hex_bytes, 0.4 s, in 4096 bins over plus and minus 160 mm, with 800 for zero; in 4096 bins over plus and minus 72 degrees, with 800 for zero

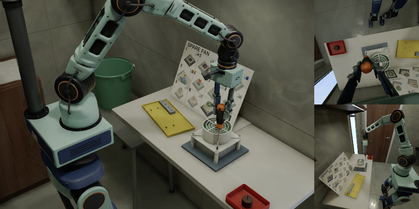R 230 700 1057, 0 100 0, -68 0 74, 33. Base. Camera 955, 0 54 84, 100 0 0

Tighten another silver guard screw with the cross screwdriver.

7F97F08018017FADBDFF2800800800
